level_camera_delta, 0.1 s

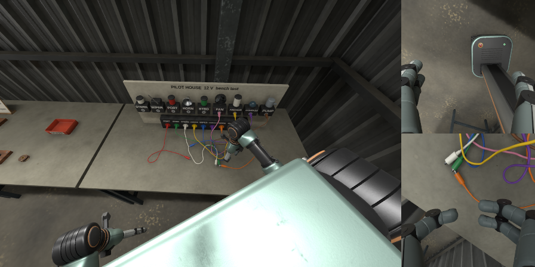R 169 662 337, 6 100 -4, 68 -1 73, 26, tips 0 -22 130, 12 21 131, -12 21 130. L -302 667 -19, 1 100 0, 93 -1 36, 126, tips 0 75 145, 12 -74 147, -12 -74 147. Base. Head -26 53. Camera 799, 0 80 60, 100 0 0

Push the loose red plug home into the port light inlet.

R498505489500507501501t500500500i500501500m500500500 L500500500 B500500500
